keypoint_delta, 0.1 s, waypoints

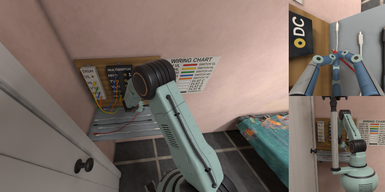R -15 643 537, 32 76 57, -41 65 -64, 0, tips 0 -2 143, 9 3 146, -9 3 146. Base. Head -25 43. Camera 1544, 0 69 73, 100 0 0

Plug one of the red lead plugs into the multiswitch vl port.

R529406484517475523469522488t500523482i465482467m534482468 B500500500 E501500
